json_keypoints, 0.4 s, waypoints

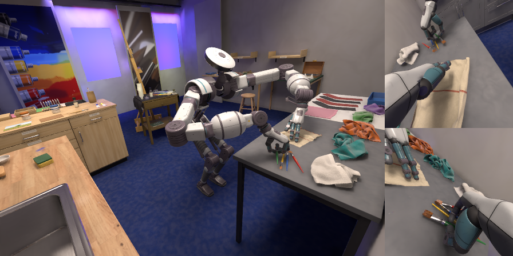R 735 -170 818, 1 2 -100, 90 44 2, 0, tips 24 43 133, 27 70 135, 9 54 81. L 690 177 821, -8 23 -97, -34 91 24, 35, tips 73 -128 92, 38 -177 119, 6 -190 125. Base. Camera 1107 -1068 1407, -72 57 -41, 65 76 -8
{"right": {"points": [734.2, -171.9, 938.3, 726.4, -174.2, 818.1, 744.4, -165.5, 818.5], "thumb": [23.7, 42.9, 133.3], "index": [27.1, 70.2, 135.3], "middle": [8.5, 54.2, 81.3]}, "left": {"points": [699.5, 149.6, 937.7, 680.9, 201.8, 827.8, 699.4, 151.6, 814.6], "thumb": [72.9, -127.9, 91.9], "index": [37.8, -177.0, 119.3], "middle": [6.1, -189.8, 125.3]}, "base": [0.0, 0.0, 0.000]}

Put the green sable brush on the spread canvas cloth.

{"right": {"points": [733.9, -172.6, 953.5, 726.2, -174.9, 833.4, 744.2, -166.2, 833.7], "thumb": [25.0, 46.1, 132.1], "index": [27.5, 66.2, 133.4], "middle": [8.5, 54.2, 81.1]}, "left": {"points": [699.6, 149.3, 937.4, 680.9, 201.6, 827.6, 699.2, 152.0, 814.4], "thumb": [72.6, -128.0, 91.9], "index": [37.7, -176.7, 120.3], "middle": [6.1, -189.3, 125.9]}}
